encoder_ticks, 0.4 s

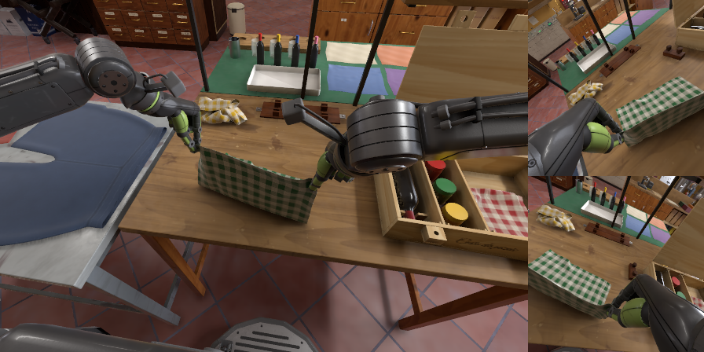R joints 110 33 -100 130 73 -82 120, 390 -53 168, -8 24 -97, 95 -27 -14, 0, tips 20 42 125, 19 52 126, 7 45 63, -10 43 56, -22 42 51. L joints 98 64 -91 113 85 -66 40, 467 226 167, -17 -13 -98, -96 25 13, 0, tips 14 -40 125, 17 -52 126, 7 -45 63, -10 -43 56, -22 -42 51. Torso joints 365. Base. Head 8 50. Camera 99 12 529, 63 9 -77, 14 -99 0
3305,2424,905,3528,2873,1115,3413,0,20,42,125,19,52,126,7,45,63,-10,43,56,-22,42,51,3161,2779,1018,3331,3016,1299,2502,0,14,-40,125,17,-52,126,7,-45,63,-10,-43,56,-22,-42,51,365,0,0,2048,2140,2617

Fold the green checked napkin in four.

3278,2400,876,3561,2842,1119,3476,0,17,60,118,20,33,117,7,45,63,-10,44,56,-21,42,51,3153,2812,974,3376,2992,1326,2518,0,17,-59,118,20,-34,118,7,-45,63,-10,-43,56,-21,-41,51,364,0,0,2048,2141,2617
